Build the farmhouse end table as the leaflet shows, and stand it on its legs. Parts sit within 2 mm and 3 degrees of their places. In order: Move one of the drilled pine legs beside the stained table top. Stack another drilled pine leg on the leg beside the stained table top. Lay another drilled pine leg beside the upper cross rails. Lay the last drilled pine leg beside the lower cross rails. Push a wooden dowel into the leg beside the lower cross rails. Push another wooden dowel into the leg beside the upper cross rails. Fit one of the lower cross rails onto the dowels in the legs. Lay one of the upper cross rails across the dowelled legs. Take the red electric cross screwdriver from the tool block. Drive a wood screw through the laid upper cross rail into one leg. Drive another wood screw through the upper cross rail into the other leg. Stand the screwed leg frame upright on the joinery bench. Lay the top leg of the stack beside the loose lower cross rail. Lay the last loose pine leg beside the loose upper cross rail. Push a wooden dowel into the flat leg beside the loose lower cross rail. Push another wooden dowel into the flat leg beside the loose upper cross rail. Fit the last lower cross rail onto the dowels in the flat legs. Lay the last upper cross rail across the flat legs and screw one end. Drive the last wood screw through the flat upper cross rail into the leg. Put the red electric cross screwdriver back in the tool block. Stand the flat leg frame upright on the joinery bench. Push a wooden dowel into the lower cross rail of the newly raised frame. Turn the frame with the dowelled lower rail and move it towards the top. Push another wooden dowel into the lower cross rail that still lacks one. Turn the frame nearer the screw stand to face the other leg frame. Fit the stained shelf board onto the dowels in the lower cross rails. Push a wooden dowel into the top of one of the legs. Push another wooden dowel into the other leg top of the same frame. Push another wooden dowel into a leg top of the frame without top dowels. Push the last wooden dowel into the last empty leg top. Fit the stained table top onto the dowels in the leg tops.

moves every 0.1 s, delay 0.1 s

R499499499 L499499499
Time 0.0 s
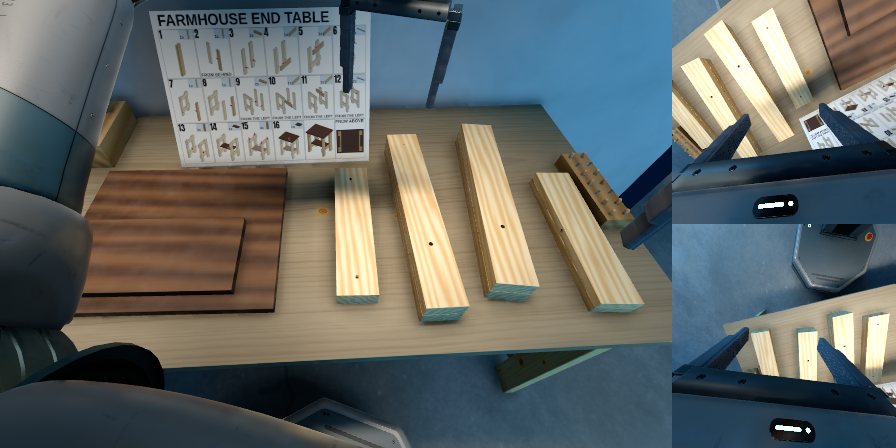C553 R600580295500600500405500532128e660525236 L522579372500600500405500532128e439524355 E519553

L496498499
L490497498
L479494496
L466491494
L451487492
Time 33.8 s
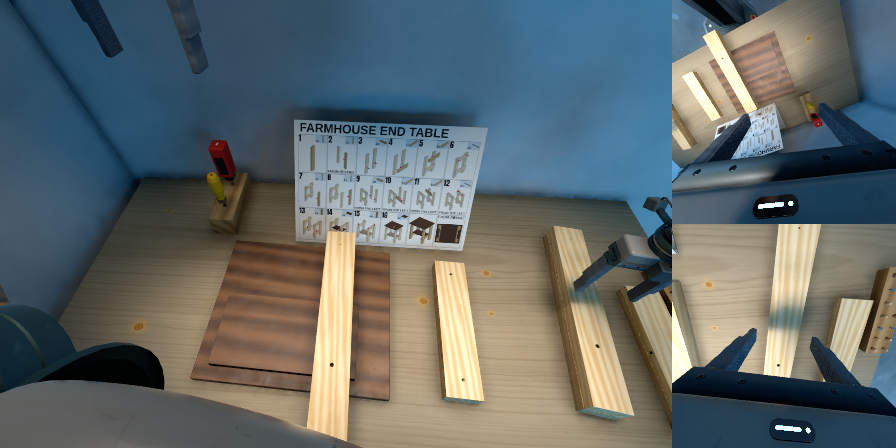C553 R650671328500600500598500479100e655587244 L439557359500600500405500532128e369523322 E519553

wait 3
R499499499
hold
hold
R499504499
R499510499
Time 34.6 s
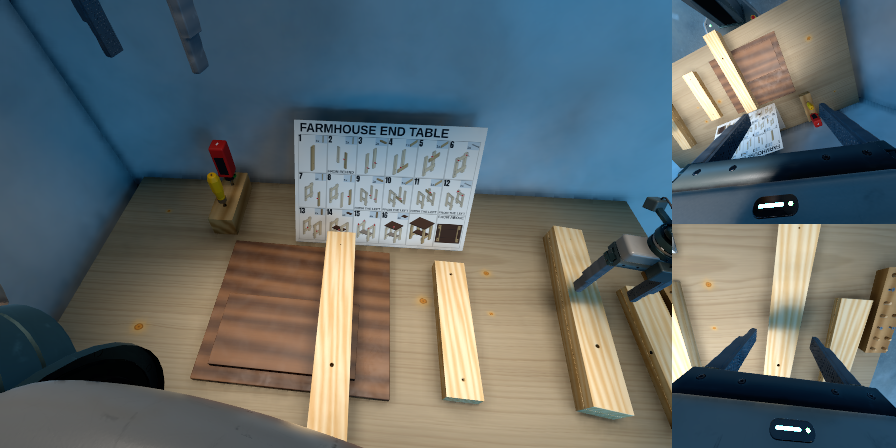C553 R649672328500600500598500479100e655587244 L439557359500600500405500532128e369523322 E519553

R499520499
R500529499
R500534499
R500535498
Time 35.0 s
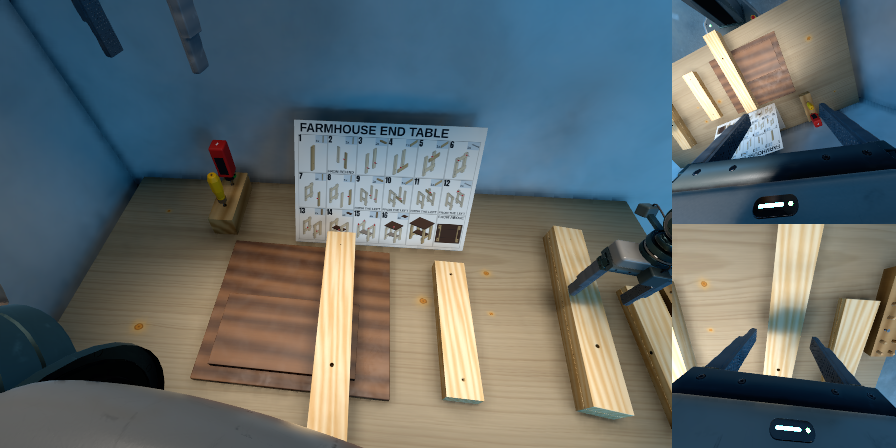C553 R649679328500600499598500479100e653591245 L439557359500600500405500532128e370523322 E519553

R499533499
R499532498
R500527499
R500520499
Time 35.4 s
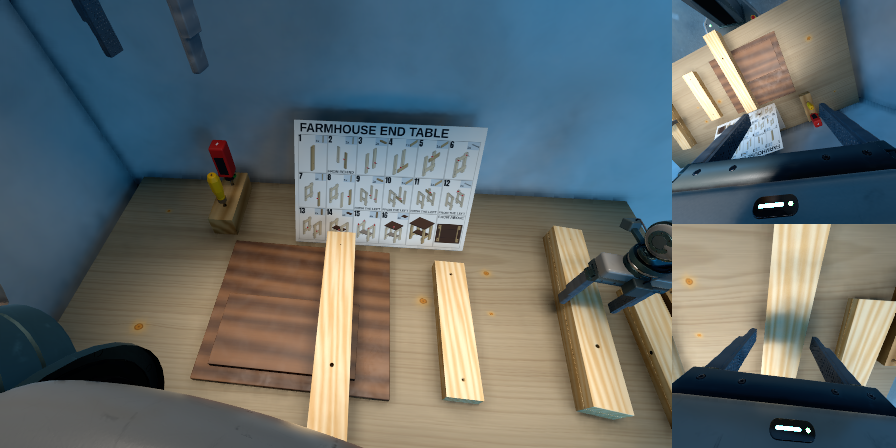C553 R649690328500600499598500479100e651595247 L439557359500600500405500532128e369523322 E519553

R500512499
hold
hold
R500500499501500500460
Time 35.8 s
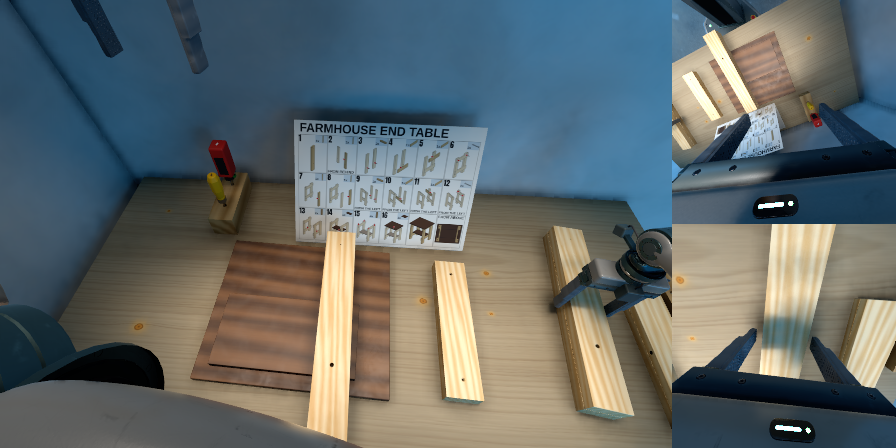C553 R649693327500600500598500479100e650597247 L439557359500600500405500532128e369523322 E519553

R500499500501500500460
R500499500500500500460
R500499500500500500490
R500499500500500500490
R500499500500500500490
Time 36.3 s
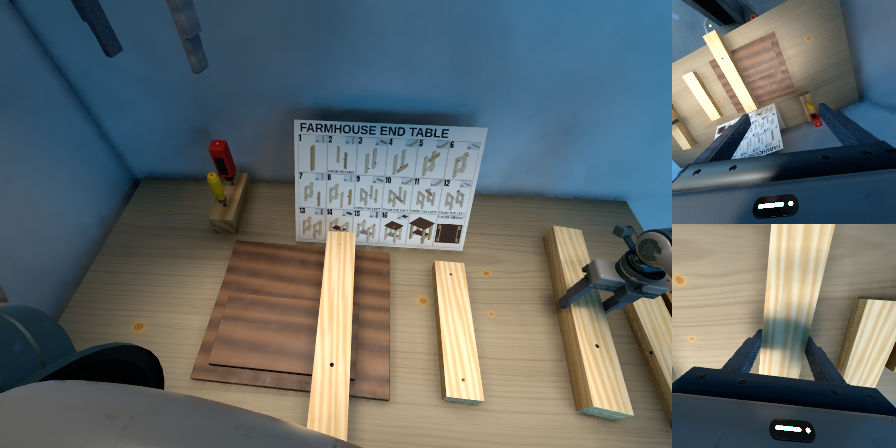C553 R649693328500600500598500479074e650597247 L439557359500600500405500532128e370523322 E519553

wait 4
R500493499
R499487499
R495479498500499500500
R490475497
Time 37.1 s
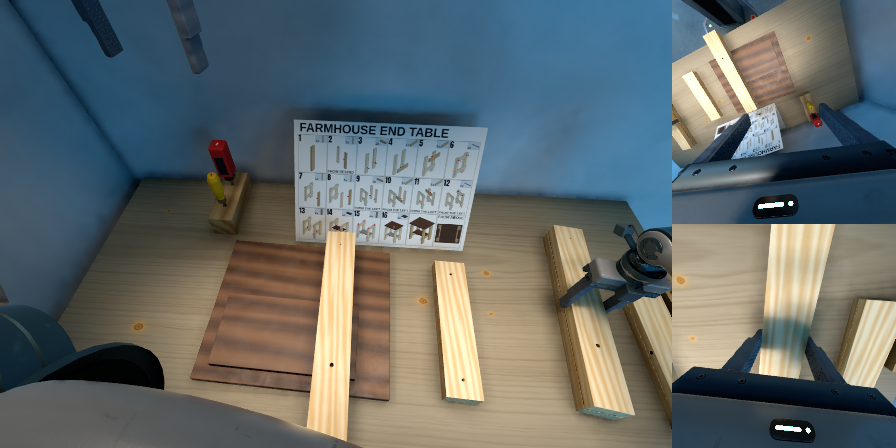C553 R649691327500600500598500479074e650596246 L439557359500600500405500532128e369523322 E519553

R478477494
R467483491500498500500
R453490488500497500500
R442495485
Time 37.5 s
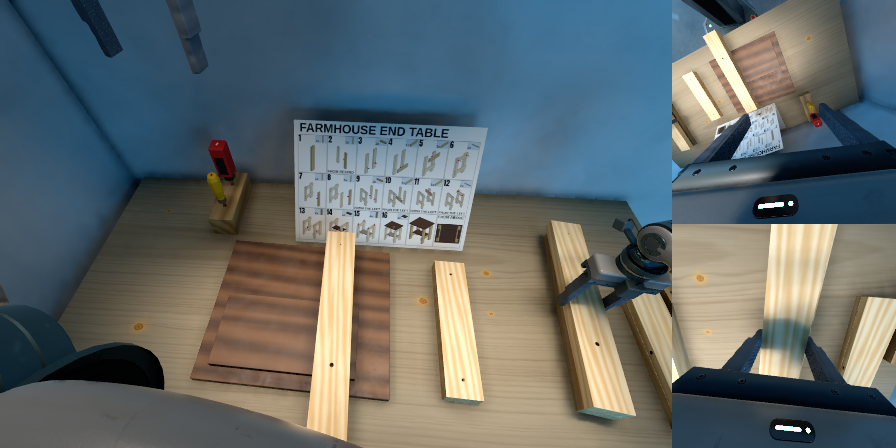C553 R641685326500600500598500481074e652594244 L439557359500600500405500532128e369523322 E519553

R436499484500497501500
R433502484500496501500
R434507484500496501500e491513507
R434512484500496501500
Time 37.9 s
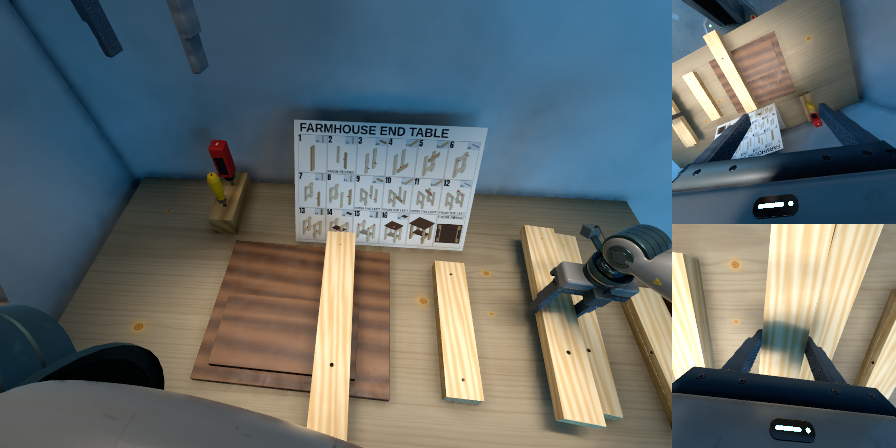C553 R621686321500600500599500484074e651598244 L439557359500600500405500532128e369523322 E519553

R437514485500496500500
R443516486
R456519488500497500500
R469522491499498501500
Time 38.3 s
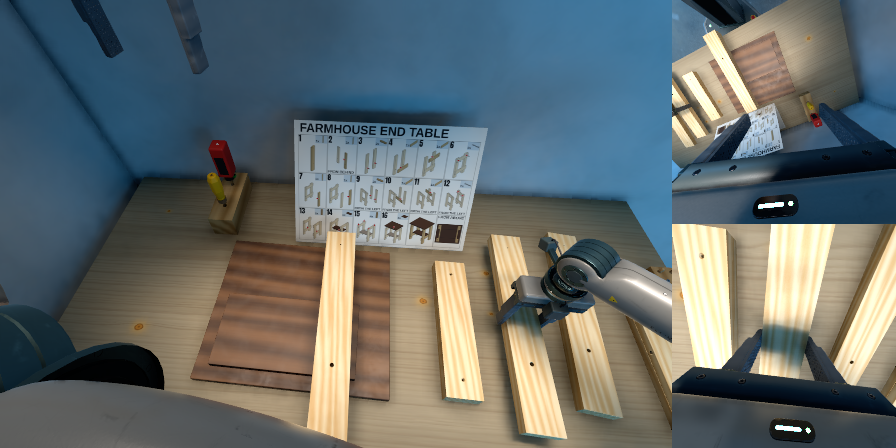C553 R603692317501600500599500487074e647604246 L439557359500600500405500532128e370523322 E519553

R482521495
R492518497
R497511499
hold
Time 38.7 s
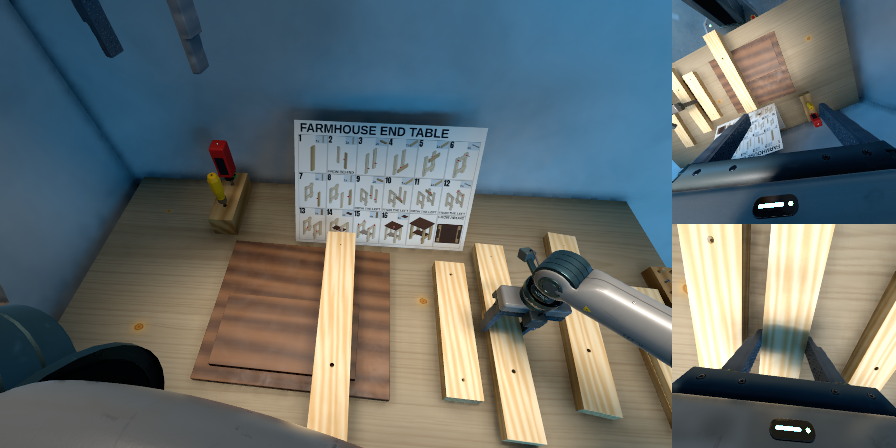C553 R599699316500600499599500489074e644608247 L439557359500600500405500532128e370523322 E519553

hold
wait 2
R500499499501500500500
R501501499
R501502499
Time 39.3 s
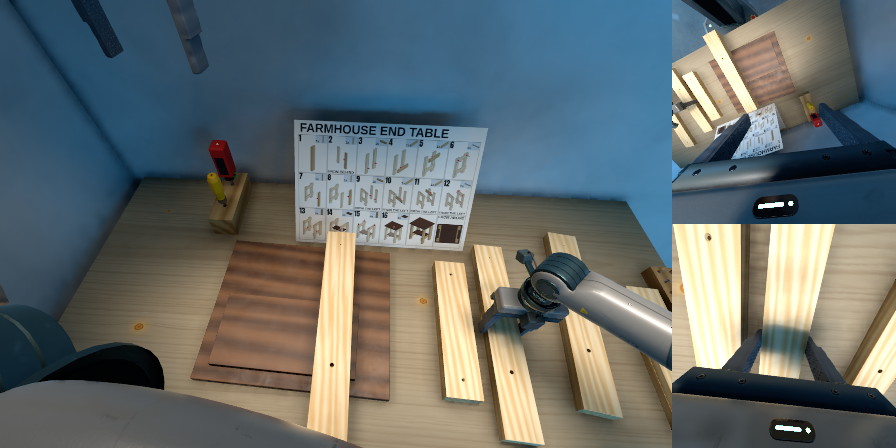C553 R599700316500600500599500489074e644608247 L439557359500600500405500532128e370523322 E519553

R501502499501500499500
hold
hold
hold
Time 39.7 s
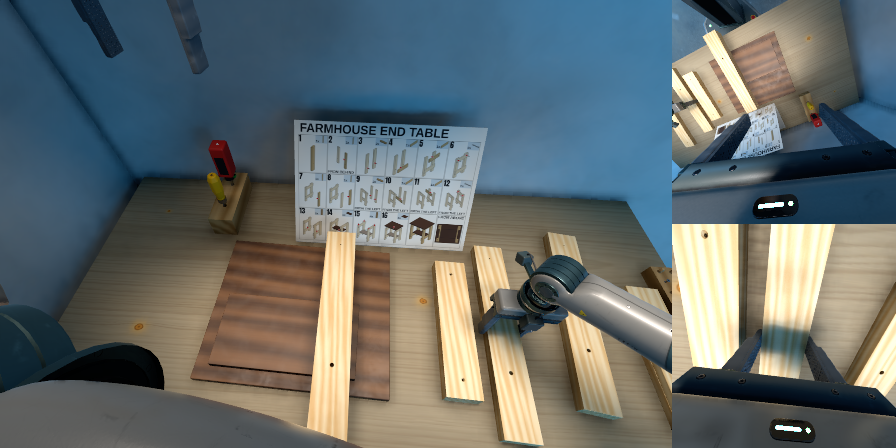C553 R599701316500600500599500489074e643609247 L439557359500600500405500532128e370523322 E519553

hold
R500500500501501500520
hold
hold
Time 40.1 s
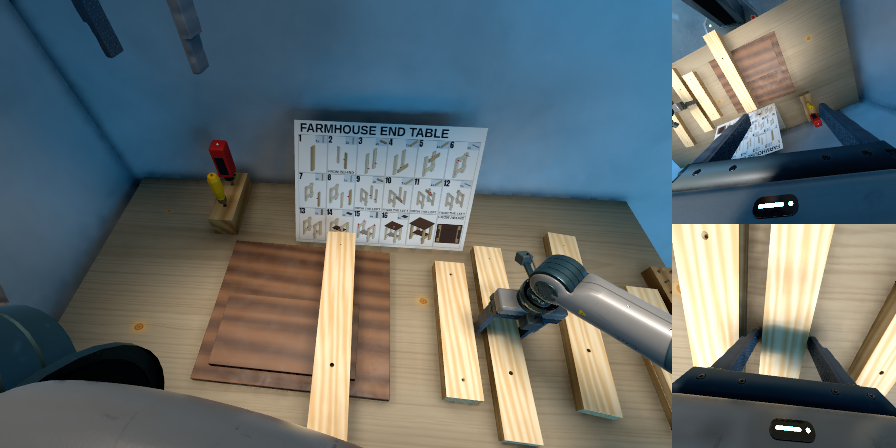C553 R599701316500600500599500488094e643609247 L439558359500600500405500532128e370523322 E519553

hold
R500497499
R500491499
R501482499
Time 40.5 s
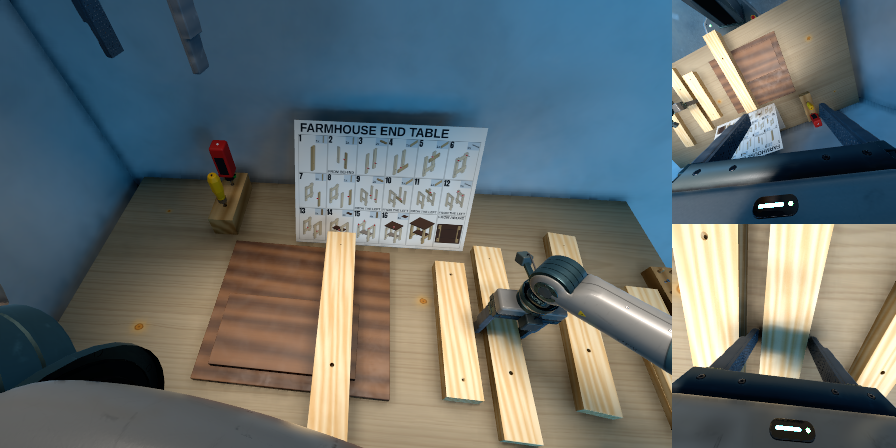C553 R599700316500600501599500488094e643609247 L439558359500600500405500532128e370523322 E519553

R502471499
R508467500500500500506
R517469503
R531476506500501500500
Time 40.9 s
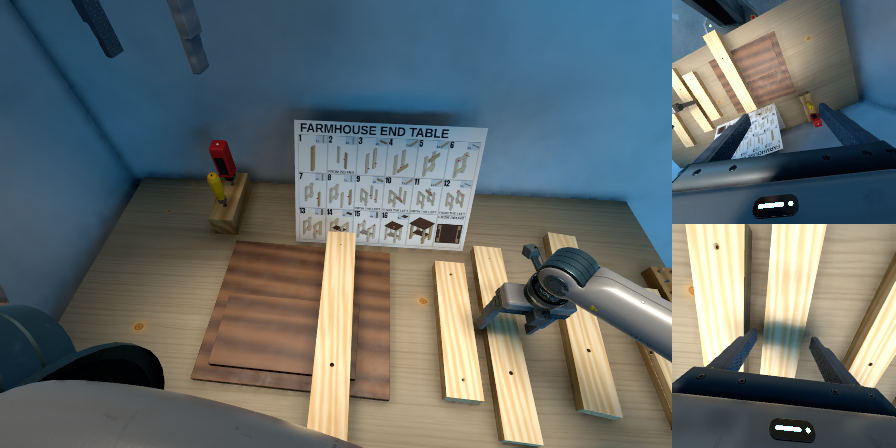C553 R601692316500600501599500488100e646605246 L439558359500600500405500532128e370523322 E519553

R543482509500502500500
R556484512500503500500
R568484515500504500500
R574483516500504500500
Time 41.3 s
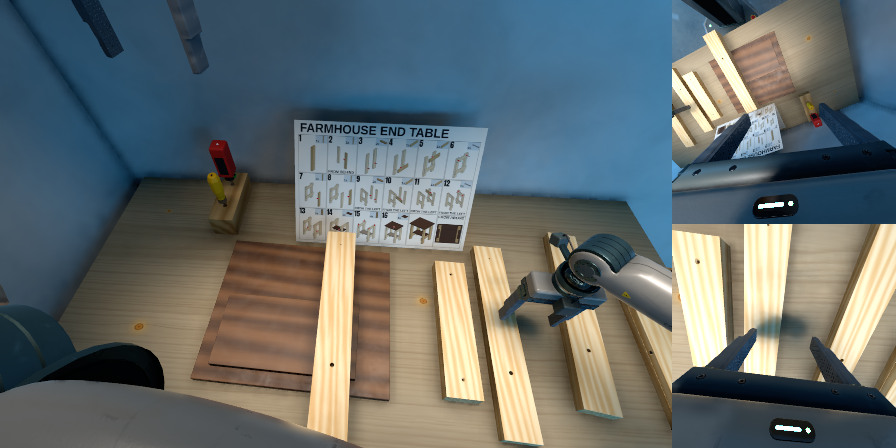C553 R616686320500600501599500485100e650599244 L439558359500600500405500532128e370523322 E519553

R578483516500504500500e511478500
R574484516500504500500
R566486514500504500500
R553488511
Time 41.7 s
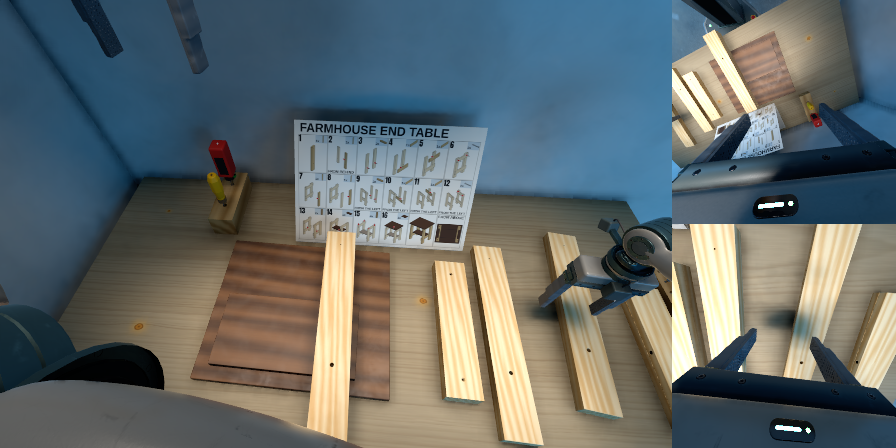C553 R639682325500600500598500481100e653592244 L439557359500600500405500532128e369523322 E519553

R538490508
R525493504
R513496502500501499500
hold
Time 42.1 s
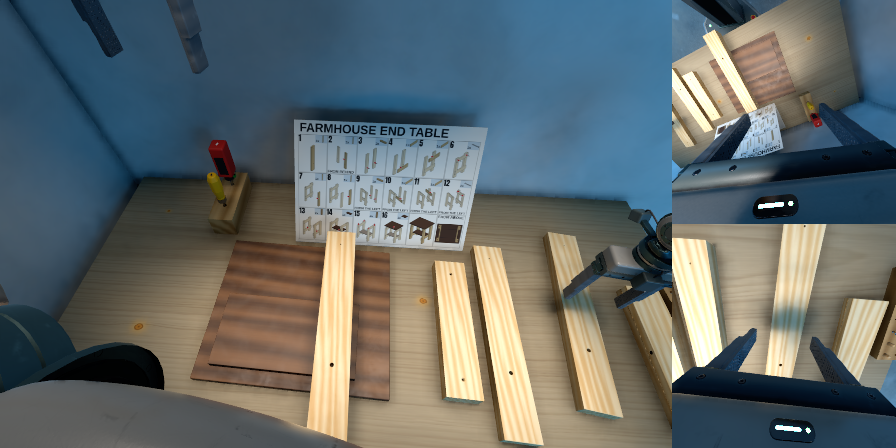C553 R649679327500600500598500480100e654590245 L439557359500600500405500532128e369523322 E519553

hold
hold
hold
R499503499
R499509499
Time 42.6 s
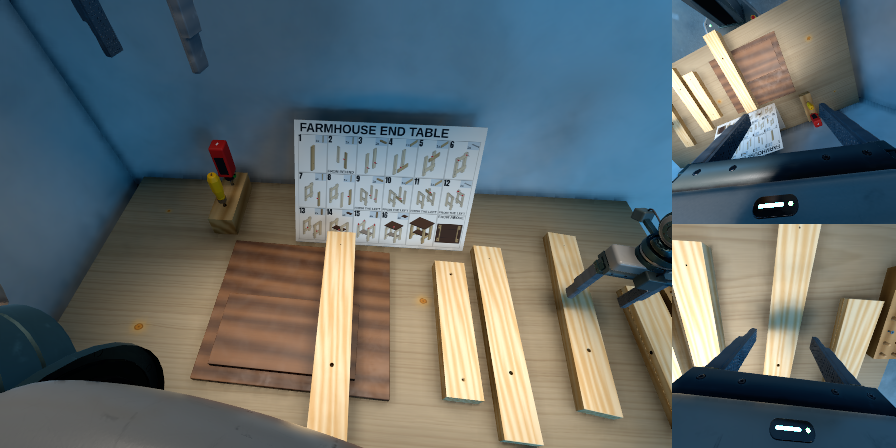C553 R649679328500600500598500479100e654590245 L439557359500600500405500532128e369523322 E519553

R499520499
R500529499
R500534499
R500535499
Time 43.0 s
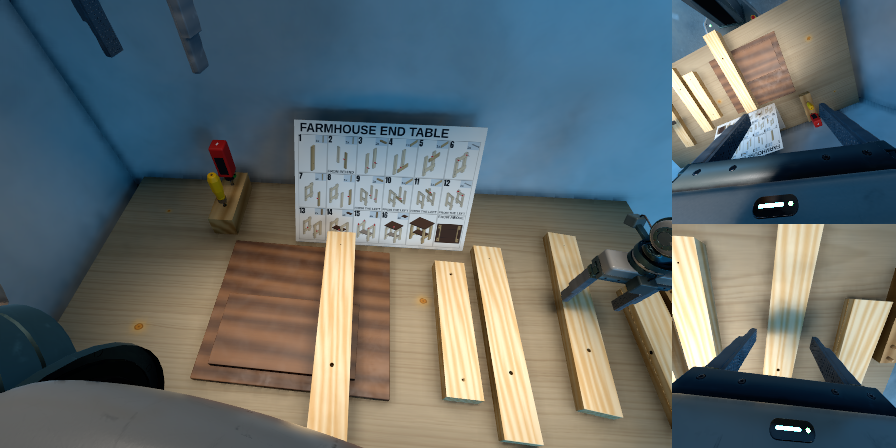C553 R649687328500600500598500479100e652594246 L439557359500600500405500532128e370523322 E519553

R500533499
R500532499
R500527499
R500520499
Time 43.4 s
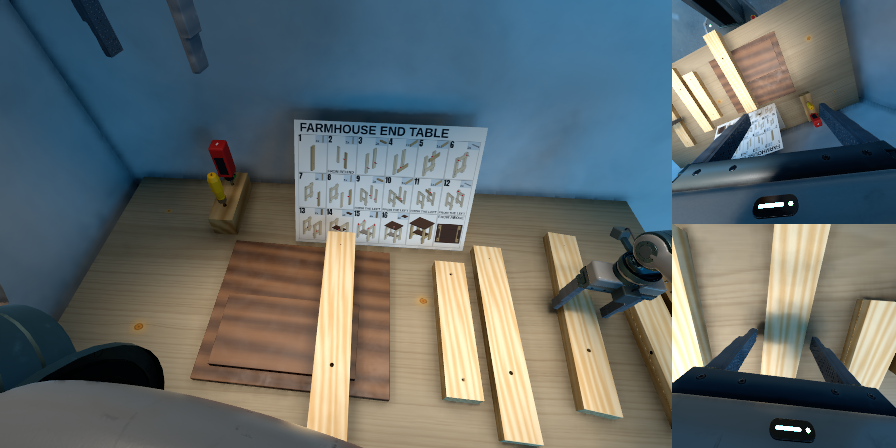C553 R649697328500600500598500479100e649599248 L439557359500600500405500532128e370523322 E519553

R500512499
hold
hold
R499500499500500500460
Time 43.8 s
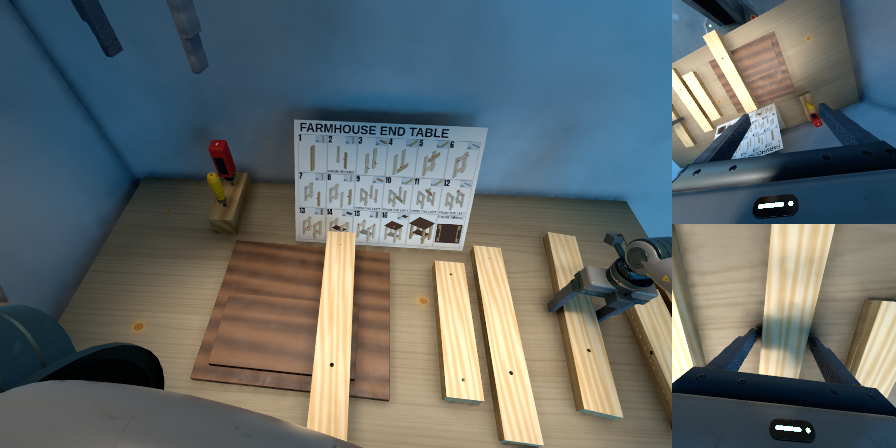C553 R650701328500600500598500479100e648600249 L439557359500600500405500532128e370523322 E519553

R499499499500500500460
R499499500500500500460
R499499500500500500460
R499499500500500500490
R500499499500500500490
R500499499500500500490
hold
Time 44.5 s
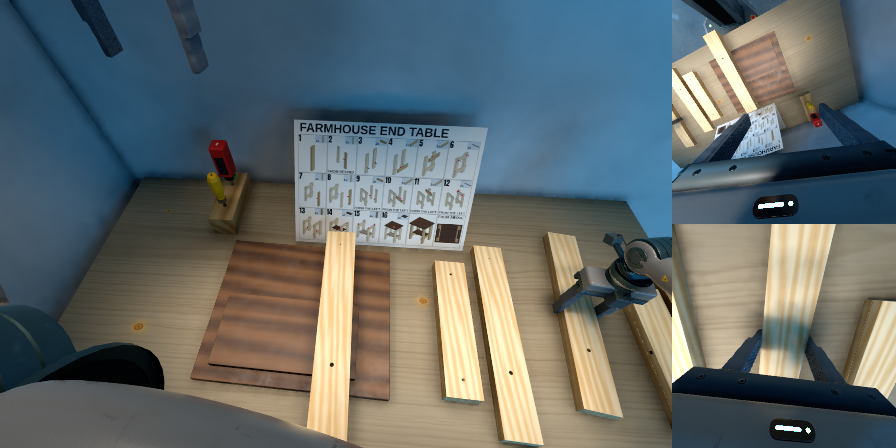C553 R649701328500600500598500479074e648600249 L439557359500600500405500532128e370523322 E519553

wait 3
R499493499
R500487499
R502479496500499500500
R506475491
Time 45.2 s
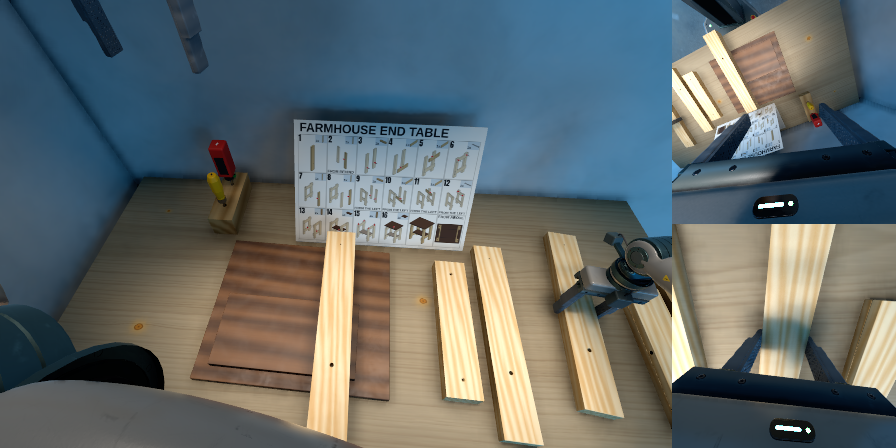C553 R649698327500600500598500479074e648599248 L439557359500600500405500532128e369523322 E519553

R512477480501497500500
R519484470501496500500
R526490459500494500500
R529495455500494500500
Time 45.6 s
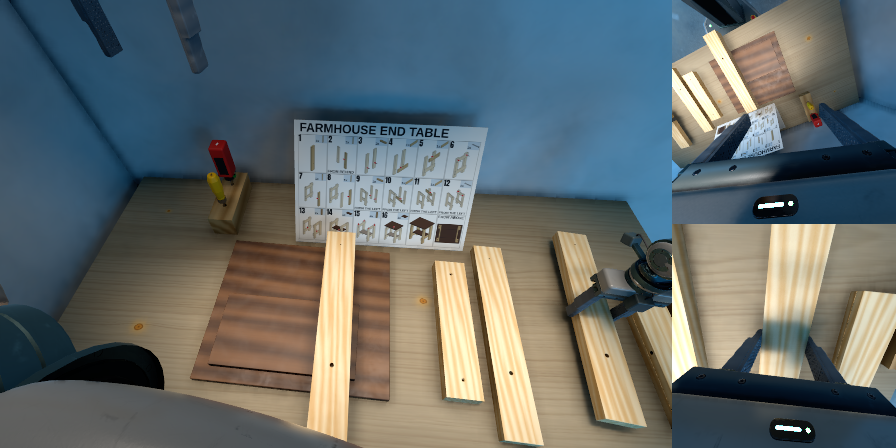C553 R654693320500600501599500483074e653595240 L439557359500600500405500532128e369523322 E519553

R526503460500494500500
R520510469
R511515481
R505515491499499500500
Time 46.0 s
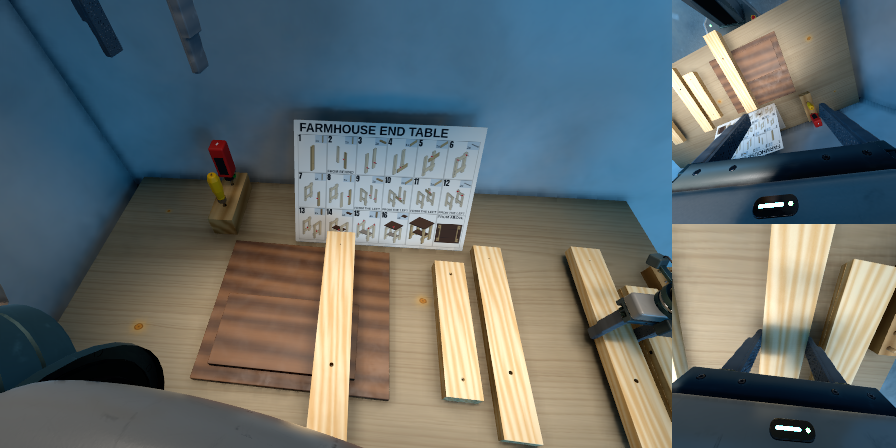C553 R661696310500600501599500488074e656593232 L439557359500600500405500532128e369523323 E519553

R502510496
hold
hold
hold
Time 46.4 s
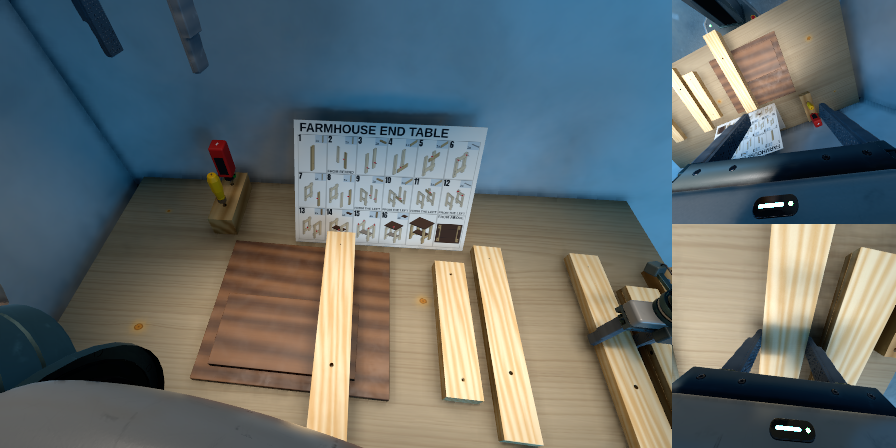C553 R662699309500600500599500489074e655595232 L439557359500600500405500532128e369523322 E519553

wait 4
R499497500
hold
hold
R499498500501500500500
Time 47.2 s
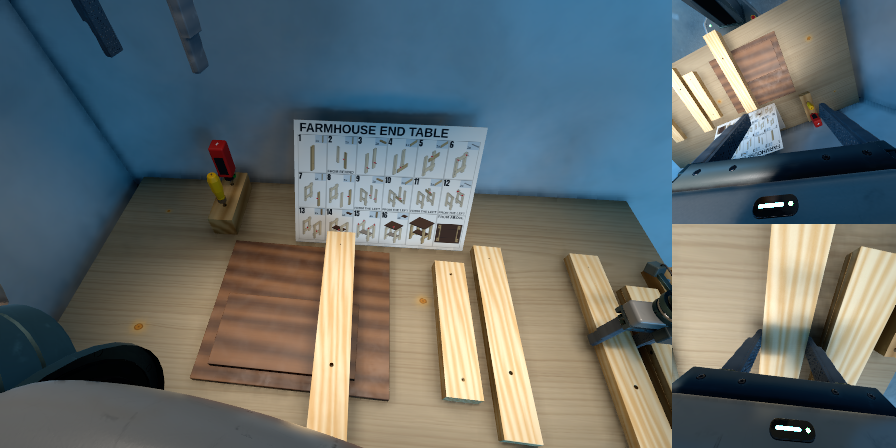C553 R662699309500600500599500489074e655595232 L439557359500600500405500532128e369523322 E519553

R499499500
R499500500
R499500499
R499500499
R499500499
